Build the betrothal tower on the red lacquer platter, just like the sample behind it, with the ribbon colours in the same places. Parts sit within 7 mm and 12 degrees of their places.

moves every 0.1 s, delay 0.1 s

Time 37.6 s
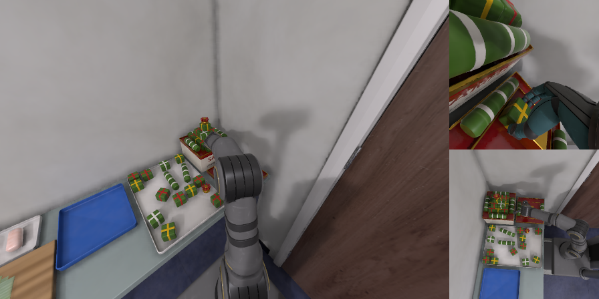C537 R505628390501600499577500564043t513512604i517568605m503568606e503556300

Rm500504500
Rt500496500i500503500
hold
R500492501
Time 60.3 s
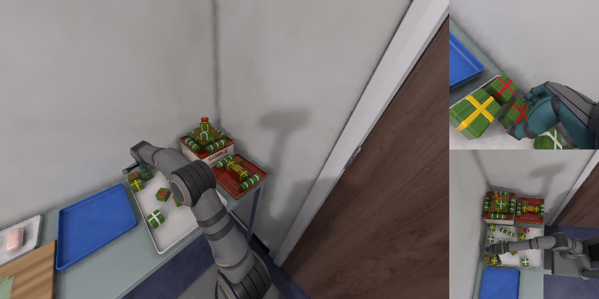C537 R402630376500600500437500578042t513512605i518565606m503567605e479567306

Rt500502500i500497499m501500500
Rt500509499i499493499m500499500
Rt501516497i499490498m500498499
R501492500t501517497i499489498m500496499
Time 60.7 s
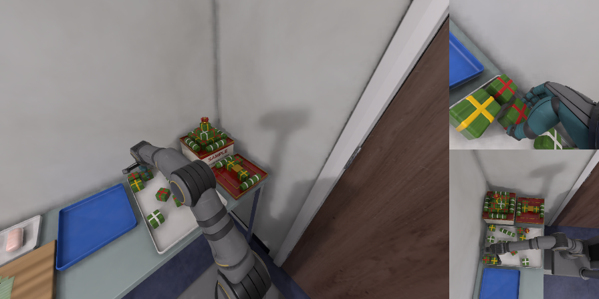C537 R402630376500600500437500578040t513512605i518564605m503565605e479567306

R503479500t501517497i500487498m500494499
R513469497
R530466493
R547470489
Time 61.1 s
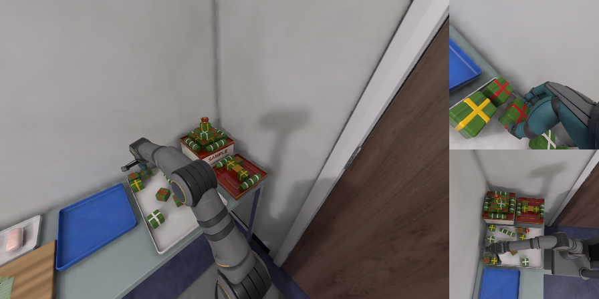C537 R407624380500600500437500577037t512514604i518563605m503564605e485564309

R559476487
R565482485
R567485485
R568486485
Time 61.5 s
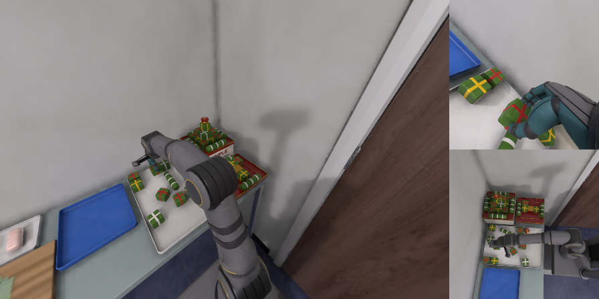C537 R423616371500600500437499578037t512514604i518563605m503564605e495554293

R568487487
R569489489
R569490491
R570491494
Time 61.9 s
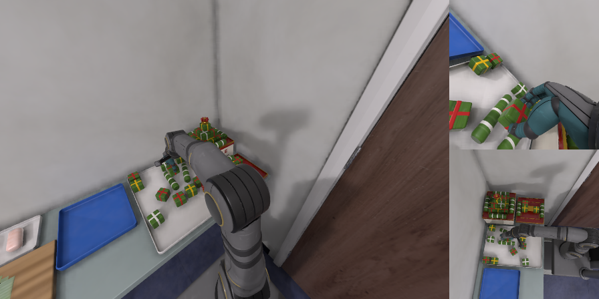C537 R445612366500600501437499578037t512514604i518563605m503564605e504550280

R570492497
R570494500499499500500
R570496503
R570498507
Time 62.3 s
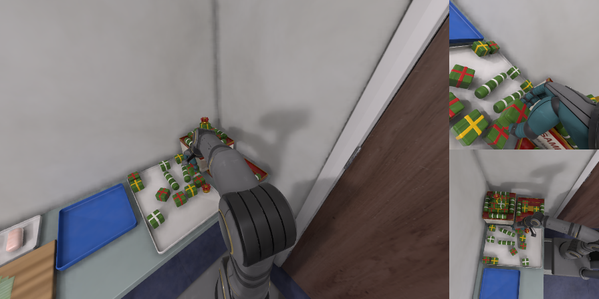C537 R468609365500600500437500577037t512514604i518563605m503564605e508550272

R569501510
R569502514t502516497
R568504517
R567506520500500499500
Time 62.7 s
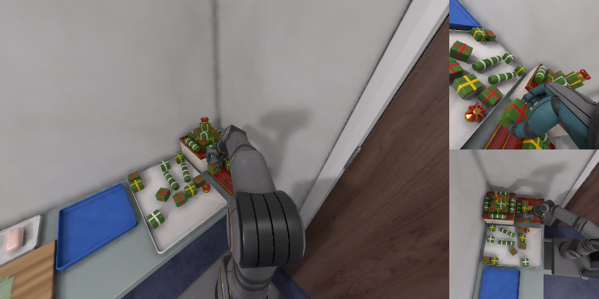C537 R491609368499600500436500577037t512514604i518563605m503564605e509550274

R566507521
R566507521
R566507521
R560510519
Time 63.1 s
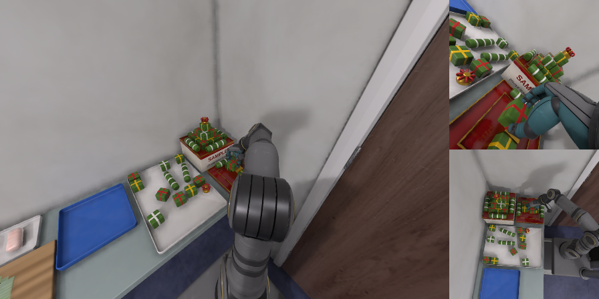C537 R513611375500600500436500577037t513514604i518563605m503564605e511551285

R548515516
R532515510
R517510505500500500500
hold
